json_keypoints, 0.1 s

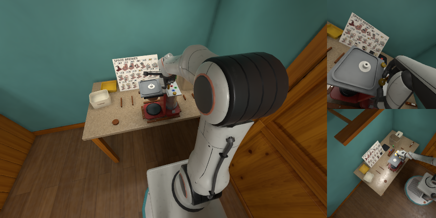R 638 -19 270, -1 0 -100, 97 -25 0, 22, tips 23 37 154, 24 99 156, 9 62 102, -14 59 87, -31 56 80. Base. Camera 16 138 827, 62 -15 -77, -24 -97 0
{"arm": {"points": [638.5, -18.9, 390.1, 617.8, -13.9, 270.2, 658.0, -24.1, 270.0], "thumb": [23.4, 37.4, 154.5], "index": [23.6, 98.7, 155.9], "middle": [9.1, 61.7, 102.2], "ring": [-14.1, 58.5, 87.1], "little": [-31.1, 56.4, 79.8]}, "base": [0.0, 0.0, 0.000]}

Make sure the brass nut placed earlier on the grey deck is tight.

{"arm": {"points": [639.0, -18.3, 396.9, 618.1, -13.3, 277.1, 658.5, -23.5, 276.8], "thumb": [23.0, 37.3, 154.8], "index": [23.8, 99.0, 155.8], "middle": [9.2, 61.5, 105.0], "ring": [-14.1, 58.6, 89.4], "little": [-30.5, 56.6, 81.7]}, "base": [-0.1, -0.1, 0.000]}
